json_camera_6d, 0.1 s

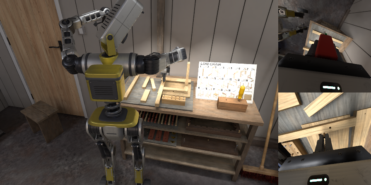R 216 -110 1572, 4 85 53, 25 -52 82, 6. L -222 -388 1379, 6 85 53, 10 -53 84, 42. Base. Camera 1620, -4 -85 -53
{"right": {"position": [0.216, -0.110, 1.572], "rotation": [-0.966, -0.102, 0.236, 0.254, -0.517, 0.817], "gripper": 0.006}, "left": {"position": [-0.222, -0.388, 1.379], "rotation": [-0.993, 0.000, 0.121, 0.103, -0.529, 0.842], "gripper": 0.042}, "base": [0.000, 0.000, 0.000]}

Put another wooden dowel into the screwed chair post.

{"right": {"position": [0.212, -0.119, 1.593], "rotation": [-0.967, -0.100, 0.236, 0.253, -0.526, 0.812], "gripper": 0.000}, "left": {"position": [-0.222, -0.388, 1.378], "rotation": [-0.993, 0.000, 0.121, 0.103, -0.529, 0.842], "gripper": 0.032}, "base": [0.000, 0.000, 0.000]}
